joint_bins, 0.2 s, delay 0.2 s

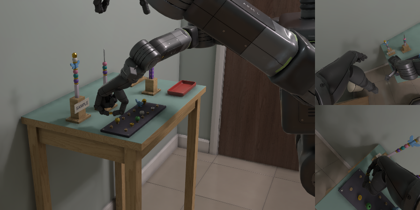R joints 92 23 -92 93 -131 71 -109, 581 -31 37, 0 0 -100, 99 10 0, 2, tips 18 34 106, 18 57 108, 7 44 67, -10 41 60, -21 40 54. L joints 131 24 -82 90 87 -96 66, 502 55 377, 0 0 -100, -100 0 0, 96, tips 15 12 123, 21 -106 124, 4 -106 125, -13 -107 122, -28 -104 102. Torso joints 205. Camera 155 1012 507, 24 -90 -36, -96 -26 1

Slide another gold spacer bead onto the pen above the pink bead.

140 137 135 130 141 139 123 0 128 128 128 128 128 128 128 128 128 128 128 128 128 128 128 128 128 128 128 128 128 128 255 128 128 128 128 128 128 128 128 128 128 128 128 128 128 128 128
